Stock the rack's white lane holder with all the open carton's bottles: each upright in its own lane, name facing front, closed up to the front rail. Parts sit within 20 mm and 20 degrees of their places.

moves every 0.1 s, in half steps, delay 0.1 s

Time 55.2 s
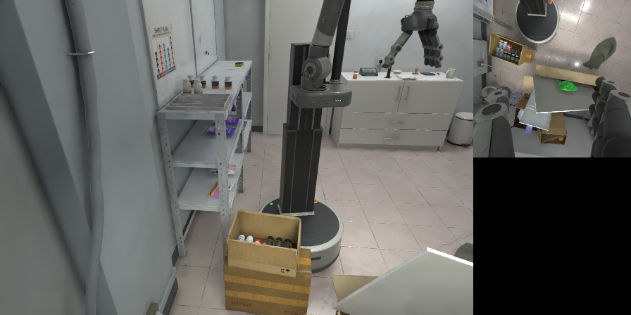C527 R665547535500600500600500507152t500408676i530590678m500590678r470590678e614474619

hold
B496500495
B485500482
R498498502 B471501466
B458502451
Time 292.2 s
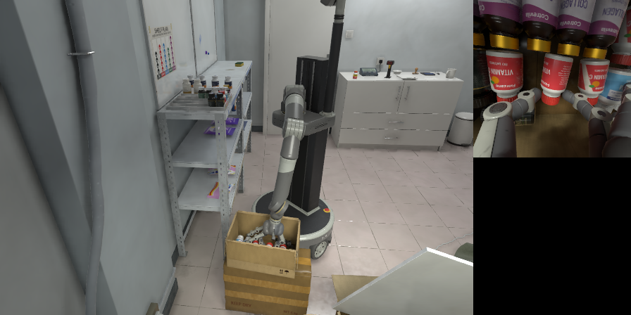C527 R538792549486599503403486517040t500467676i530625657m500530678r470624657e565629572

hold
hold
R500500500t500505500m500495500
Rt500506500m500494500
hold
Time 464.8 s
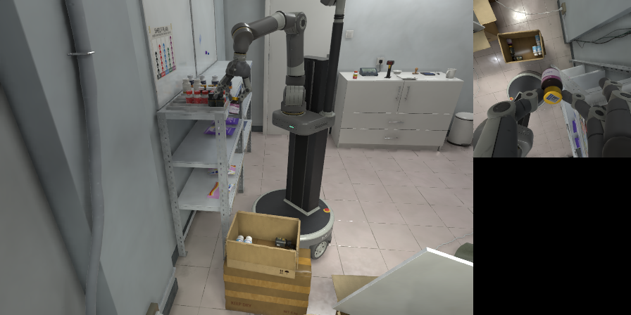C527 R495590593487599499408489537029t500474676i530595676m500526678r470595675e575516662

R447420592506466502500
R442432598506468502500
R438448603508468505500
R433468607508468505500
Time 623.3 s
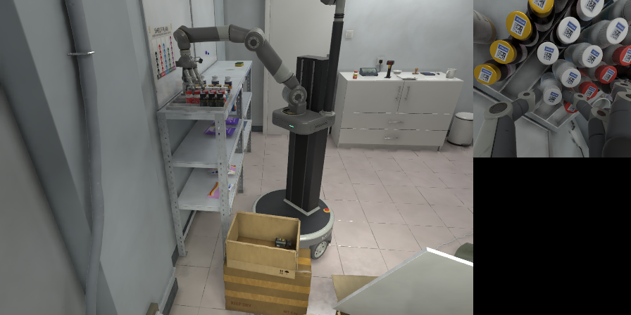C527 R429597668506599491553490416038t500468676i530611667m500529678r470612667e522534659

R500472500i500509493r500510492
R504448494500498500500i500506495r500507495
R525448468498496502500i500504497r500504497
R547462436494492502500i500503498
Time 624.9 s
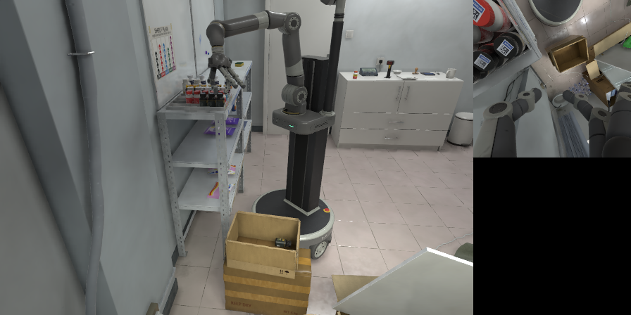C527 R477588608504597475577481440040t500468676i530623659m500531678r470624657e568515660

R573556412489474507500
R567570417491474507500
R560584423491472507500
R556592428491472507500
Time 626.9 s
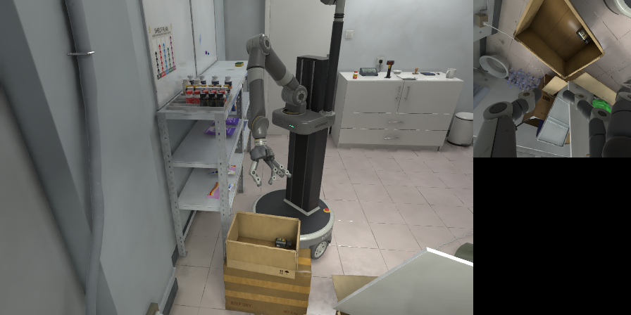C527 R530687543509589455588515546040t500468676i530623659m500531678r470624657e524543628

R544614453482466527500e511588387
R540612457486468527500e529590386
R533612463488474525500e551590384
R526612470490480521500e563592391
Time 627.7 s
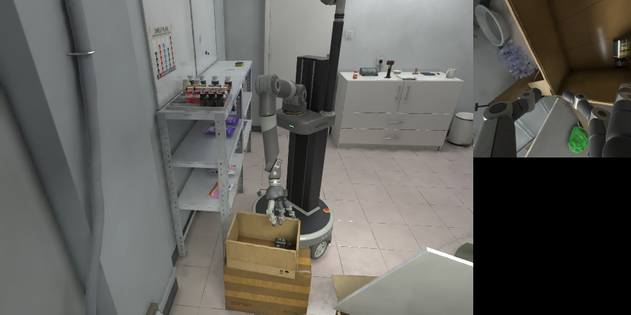C527 R544735528503581442558546567040t500468676i530623659m500531678r470624657e534582587

R496592504e498590480
R497584508e499580486
R502564522e496562494
R506542531e494540500
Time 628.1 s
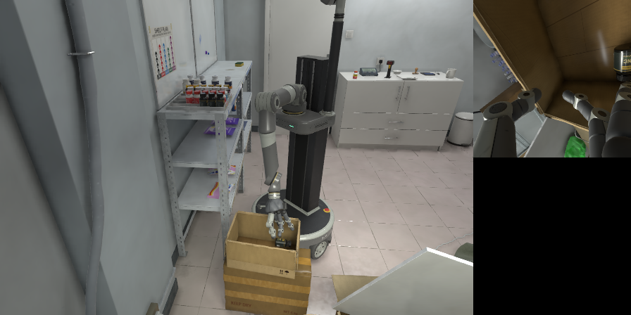C527 R544755528502581442557547568040t500468676i530623659m500531678r470624657e533601582

R502520520
R501506508
hold
hold
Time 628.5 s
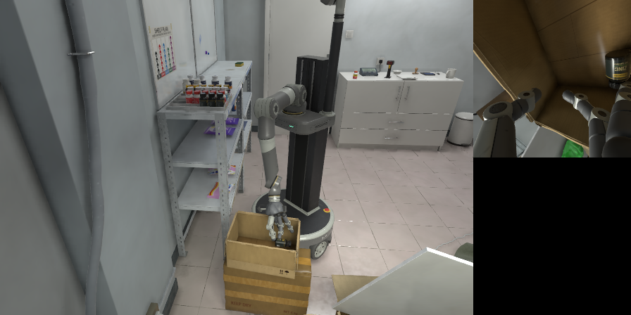C527 R544760533502581442557547567040t500468676i530623659m500531678r470624657e532606582

R498524500
R498546502500500502500
R500550504
R500538502
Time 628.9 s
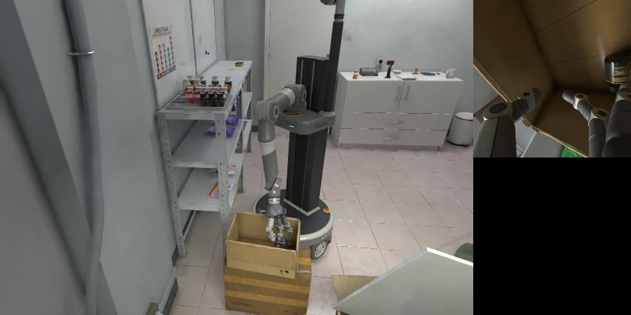C527 R544765533502581442557547568040t500468676i530623659m500531678r470624657e533611582

R498528498
R499520492
R497510484
R494504475
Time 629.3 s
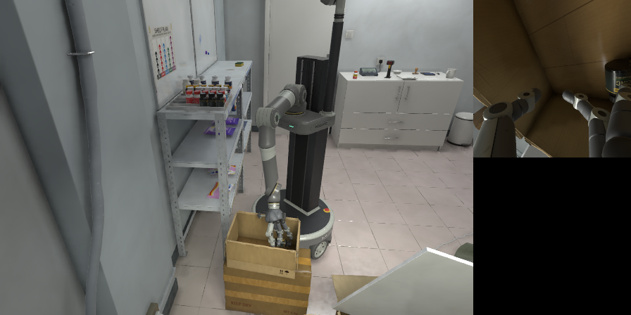C527 R544772532501581442557547567040t500468676i530624658m500531678r470624657e534618581

R492502471i500499501e498508502
R492502469
R492504471
R492502471
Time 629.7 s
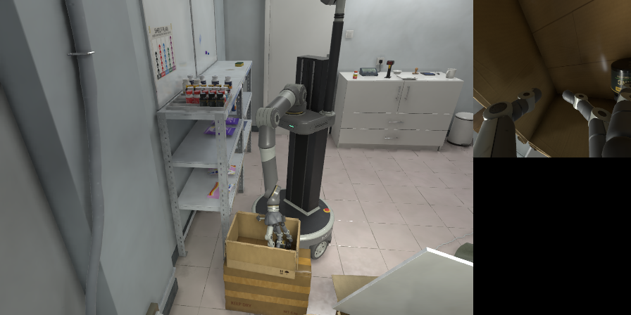C527 R542772527502582443557546568040t500468676i530625657m500531678r470624657e534618581

R492502471
R494498471i500498501
R496476480i500498501
R497452490i500498501
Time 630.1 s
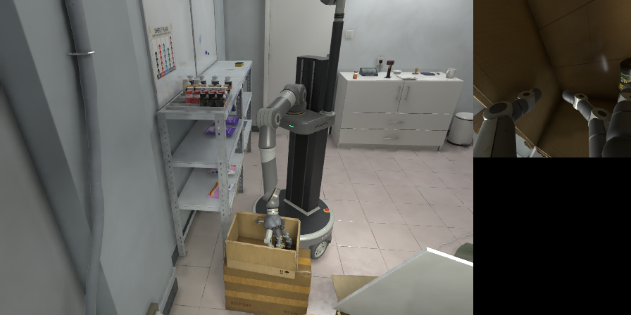C527 R541772521502582443557546568040t500468676i530625657m500531678r470624657e535619581

R498442496i500503497
R500450500i500506495e498452502
R500470500e492472505
Ri500505496e494492504
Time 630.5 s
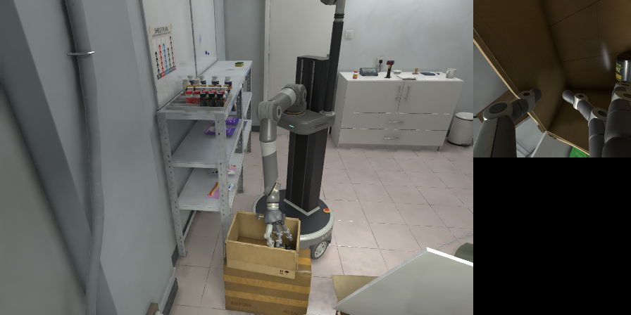C527 R541761519501582442557547567040t500468676i530619662m500531678r470624657e535608581

Ri500503497
hold
Ri500501499
Re517498491
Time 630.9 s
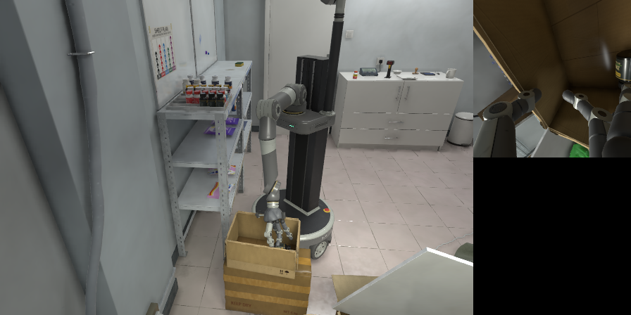C527 R541760519501581442557547567040t500468676i530624657m500531678r470624657e535607581

Re533498483
Re540494481
Re542494481
R500500500500502500500e544496481
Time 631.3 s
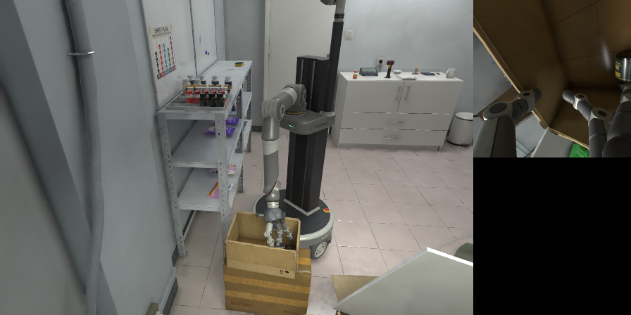C527 R541760519501581442557547567040t500468676i530625657m500531678r470624657e540607578

R498500504504508500500e548492482
R497500512510514499500
R495500518516520497500
R492502521520524498500
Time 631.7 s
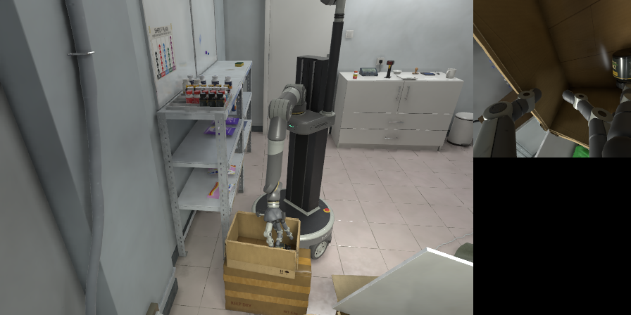C527 R540760520499583445561544566040t500468676i530625657m500531678r470624657e548605575

R494502524520528500500
R494502524520530502500
R494502526520530502500
R494502524520530504500
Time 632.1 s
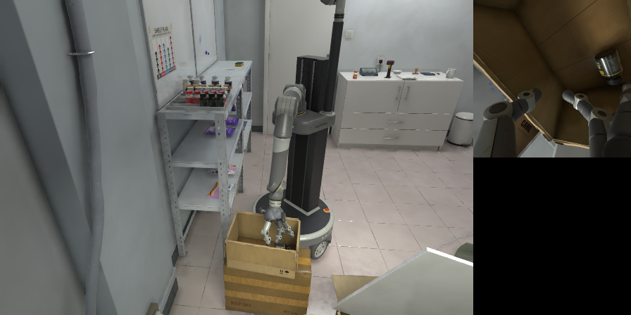C527 R538761526490590458574535558040t500468676i530625657m500531678r470624657e556602573

R492502523518530503500
R494502524518530505500
R492502523517530507500
R494504522517530507500
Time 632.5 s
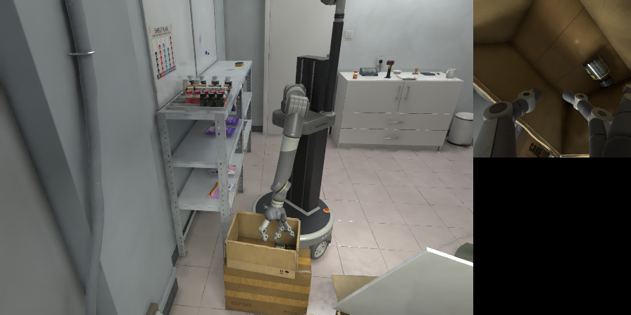C527 R536761532481595474585529544040t500468676i530625657m500531678r470624657e569601570

R494504524515530509500
R494504524515530511500
R494502524515530511500
R492504523513530513500
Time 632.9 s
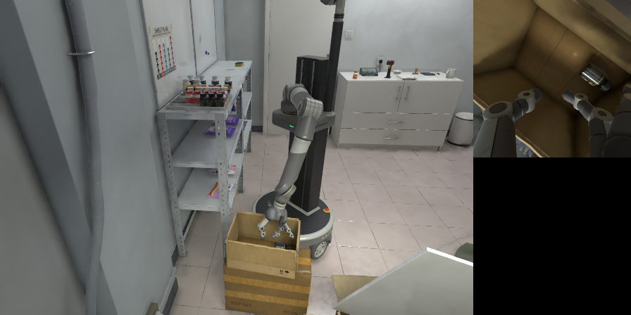C527 R535762537471595491591530527040t500468676i530625657m500531678r470624657e584605569

R492504523513530515500
R494504526513530515500
R494504524511530515500
R492504523511530517500
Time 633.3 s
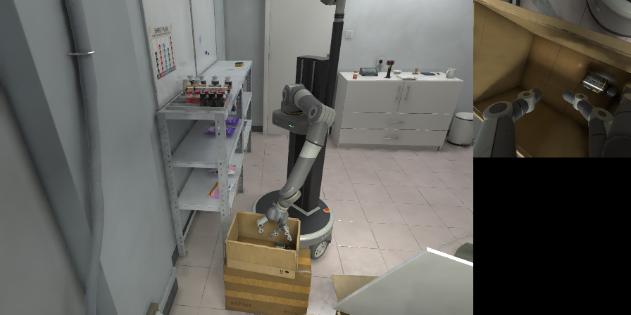C527 R533763543462592507592538509040t500468676i530625657m500531678r470624657e598614570

R492504523511528519500e551562518
R494506524509526519500
R494506524508526521500
R492504523508526521500
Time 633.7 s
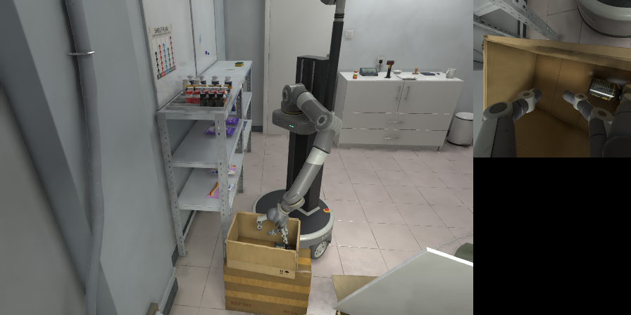C527 R531763548454586523587549492040t500468676i530625657m500531678r470624657e607626574

R494504520507520519500
R495502514505514514500
R495502508501508508500
R500502502500504502500
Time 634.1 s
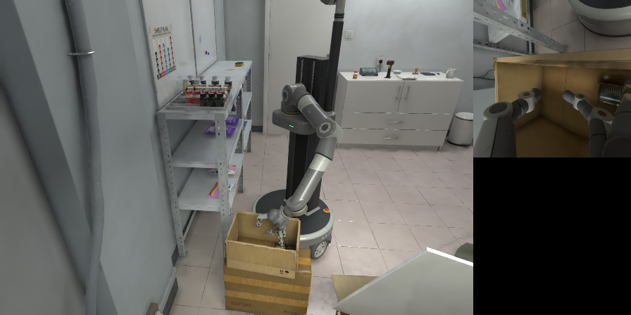C527 R530764553447577535577561481040t500468676i530625657m500531678r470624657e611636577

hold
hold
hold
Re491490493
R500500502e477480486
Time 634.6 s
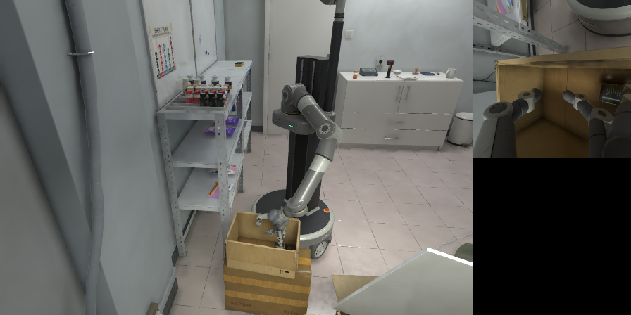C527 R530764553447577536576562480040t500468676i530625657m500531678r470624657e610637577

Re473476486
Re469476485
Re465476485
Re465478487
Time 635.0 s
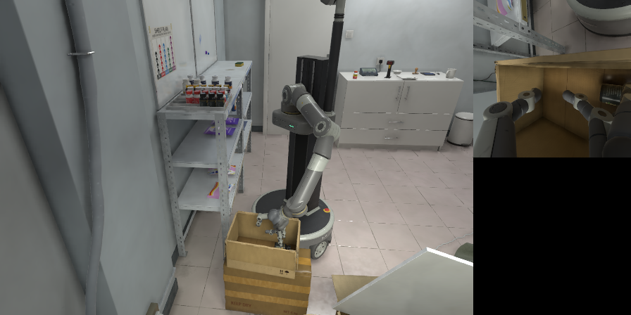C527 R530764553447577535576562480040t500468676i530625657m500531678r470624657e605632574

Re467480489
Re465482489
Re465480491
Re463486491
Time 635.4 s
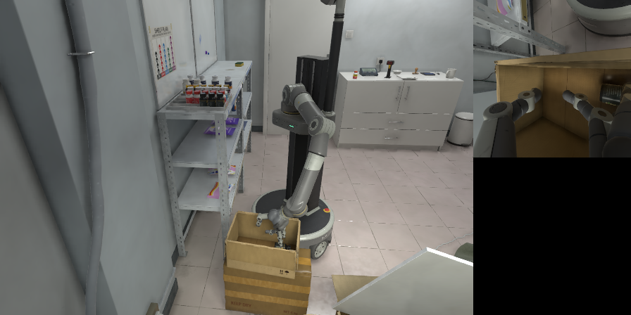C527 R530764553447577535576562480040t500468676i530625657m500531678r470624657e597628572

Re462486493
Re464486495
R500514498
R500534498
